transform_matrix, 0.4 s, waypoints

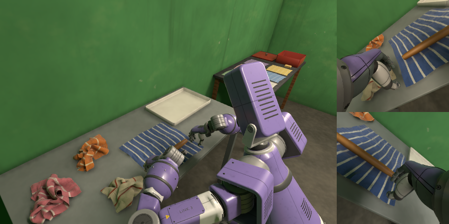R 443 -142 899, 0 -1 -100, 100 -2 0, 36, tips 15 23 124, 21 72 125, 4 74 126, -13 73 122. L 446 191 917, 0 0 -100, -100 0 0, 45, tips 15 -16 124, 21 -75 125, 4 -76 125, -12 -75 122. Base. Camera 5 653 1702, 53 -64 -56, -75 -66 5
right matrix: 0.019 1.000 -0.002 0.443 1.000 -0.019 -0.005 -0.142 -0.005 -0.002 -1.000 0.899; gripper: 0.036; thumb: 0.015 0.023 0.124; index: 0.021 0.072 0.125; middle: 0.004 0.074 0.126; ring: -0.013 0.073 0.122
left matrix: 0.003 -1.000 0.002 0.446 -1.000 -0.003 0.003 0.191 -0.003 -0.002 -1.000 0.917; gripper: 0.045; thumb: 0.015 -0.016 0.124; index: 0.021 -0.075 0.125; middle: 0.004 -0.076 0.125; ring: -0.012 -0.075 0.122
base: 0.000 0.000 0.000

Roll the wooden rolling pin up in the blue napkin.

right matrix: 0.028 1.000 -0.007 0.427 1.000 -0.028 0.001 -0.172 0.001 -0.007 -1.000 0.883; gripper: 0.031; thumb: 0.015 0.026 0.124; index: 0.021 0.070 0.125; middle: 0.004 0.072 0.125; ring: -0.013 0.072 0.122
left matrix: -0.025 -1.000 -0.002 0.432 -1.000 0.025 -0.002 0.169 0.002 0.002 -1.000 0.885; gripper: 0.034; thumb: 0.015 -0.021 0.124; index: 0.021 -0.071 0.125; middle: 0.004 -0.071 0.125; ring: -0.012 -0.072 0.122
